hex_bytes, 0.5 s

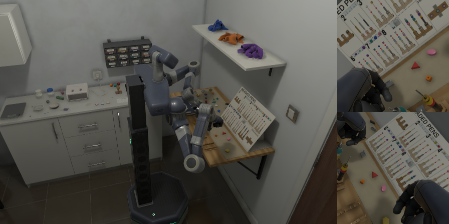R 278 996 1254, 0 100 0, 70 0 72, 13, tips 17 27 106, 18 66 108, 6 43 74, -10 40 66, -21 39 59. L 241 1060 1467, 0 100 0, -96 0 -28, 14, tips 17 -26 106, 17 -68 108, 7 -43 74, -10 -40 65, -21 -39 59. Base. Camera 2062, 0 57 82, 100 0 0

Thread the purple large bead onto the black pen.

800800800800800800DD48008008008008008008008008008008008008008008005C35CC6E87FD7FB993D4B800800800800800800800807814800800810800800800800800800
